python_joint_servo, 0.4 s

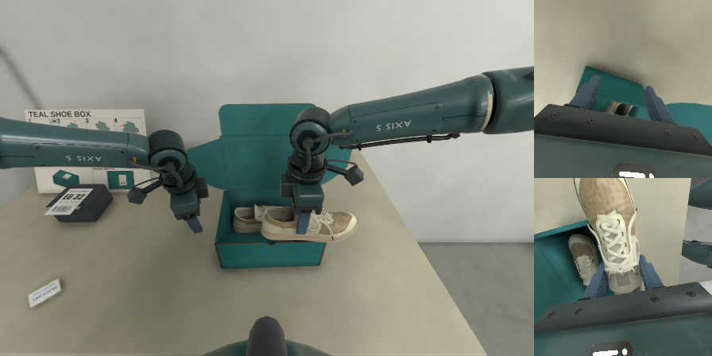R joints 111 24 -114 103 -74 71 -19, 429 -71 194, 0 0 -100, -100 -3 0, 48. L joints 106 40 -118 107 -93 65 -10, 479 174 153, 19 0 -98, 95 24 18, 72. Torso joints 422. Base. Head 0 39. Camera 115 0 561, 78 0 -63, 0 -100 0
right.servo_j([1.937, 0.419, -1.995, 1.802, -1.295, 1.245, -0.335])
right.gripper.move(0.048)
left.servo_j([1.858, 0.701, -2.066, 1.867, -1.629, 1.134, -0.166])
left.gripper.move(0.072)
torso.move(0.422)
base.move(0.000, 0.000, 0.000)
head.move(-0.001, 0.679)

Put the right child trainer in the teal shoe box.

right.servo_j([1.831, 0.143, -1.964, 1.447, -1.256, 1.254, -0.390])
right.gripper.move(0.039)
left.servo_j([1.872, 1.008, -2.144, 1.955, -1.661, 1.135, -0.245])
